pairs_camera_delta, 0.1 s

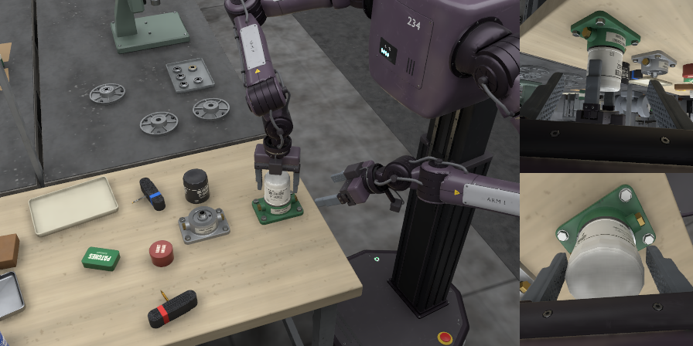R 46 34 1434, 3 75 66, 99 8 -13, 82. L 169 41 1348, -69 20 69, -48 59 -65, 88. Base. Camera 1859, -3 -75 -66

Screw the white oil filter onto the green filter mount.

R: position x=+0 y=-3 z=-2 rotation rx=-0.8 ry=-19.6 rz=-17.4 | L: position x=+0 y=+0 z=+0
